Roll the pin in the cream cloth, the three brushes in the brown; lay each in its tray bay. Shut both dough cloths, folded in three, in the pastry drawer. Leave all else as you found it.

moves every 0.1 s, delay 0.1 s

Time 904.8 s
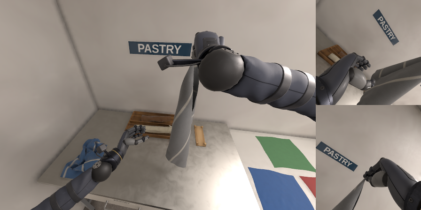C537 R535530358512562578510421561000t513548623i523551626m504549625r487547622l473549609e604541293 L486613346594500535535500406040t515480624i521425625m504426625r488425621l473423609e395620250 E509537

hold
hold
hold
hold
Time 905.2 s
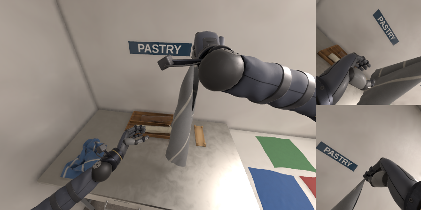C537 R535530358512562578510421561000t513548623i523551626m504549625r487547622l473549609e604541293 L486613346594500535535500406040t515480624i521425625m504426625r488425621l473423609e395620250 E509537

hold
hold
hold
hold
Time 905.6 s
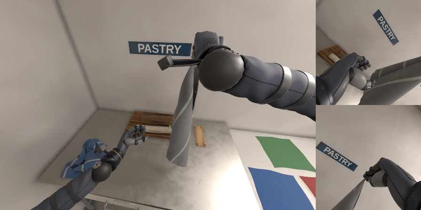C537 R535530358512562578510421561000t513548623i523551626m504549625r487547622l473549609e604541293 L486613346594500535535500406040t515480624i521425625m504426625r488425621l473423609e395620250 E509537

hold
hold
hold
R503500499502503499500 L504500499
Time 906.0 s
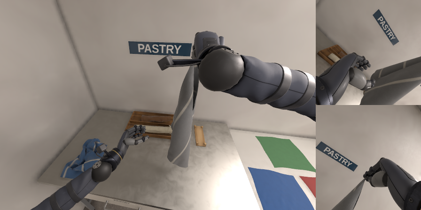C537 R535530358512562578510421561000t513548623i523551626m504549625r487547622l473549609e604541293 L486613346594500535535500406040t515480624i521425625m504426625r488425621l473423609e395620250 E509537

R506500499504505499500 L508500498
R509501500507507498500 L512500497500501500500
R512502500508510497500 L516500496
R513502500509511497500 L516500496500501499500
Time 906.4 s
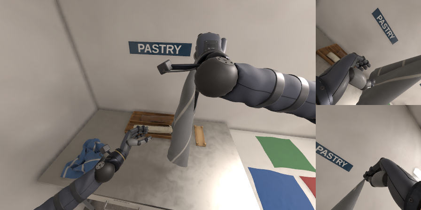C537 R538530358521555581513416553000t513548623i523551626m504549625r487547622l473549609e604541293 L491613345594500535535500406040t515480624i521425625m504426625r488425621l473423609e396621251 E509537

R513501500509511497500 L516500496
R511501500509511496500e497497502 L515500496500501500500
R510501500509511496500e495496503 L514500496
R509501501508511497500e494498504 L514500496500501500500
